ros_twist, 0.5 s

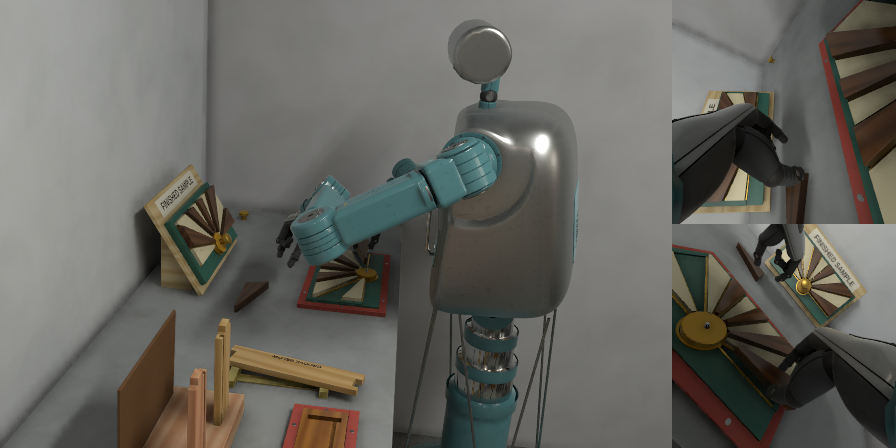R 379 -168 817, 1 -3 -100, 92 38 0, 15, tips 15 25 124, 15 65 125, 6 45 63. L 507 56 835, 24 26 -94, -74 67 0, 29, tips 15 -17 125, 15 -77 126, 6 -44 74. Base. Camera -125 1620 1529, 29 -90 -34, -94 -33 7

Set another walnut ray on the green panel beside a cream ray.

right_twist: {linear: {x: 0.000, y: 0.000, z: 0.000}, angular: {x: 0.00, y: 0.00, z: 0.00}}
right_gripper: {position: 0.000}
right_thumb: {thumb_x: 0.000, thumb_y: 0.000, thumb_z: 0.000}
right_index: {index_x: 0.000, index_y: 0.000, index_z: 0.000}
right_middle: {middle_x: 0.000, middle_y: 0.000, middle_z: 0.000}
left_twist: {linear: {x: 0.037, y: 0.081, z: 0.000}, angular: {x: 0.14, y: -0.08, z: 0.68}}
left_gripper: {position: 0.029}
left_thumb: {thumb_x: 0.000, thumb_y: 0.000, thumb_z: 0.000}
left_index: {index_x: 0.000, index_y: 0.000, index_z: 0.000}
left_middle: {middle_x: 0.000, middle_y: 0.000, middle_z: 0.000}
cmd_vel: {linear: {x: 0.000, y: 0.000}, angular: {z: 0.000}}
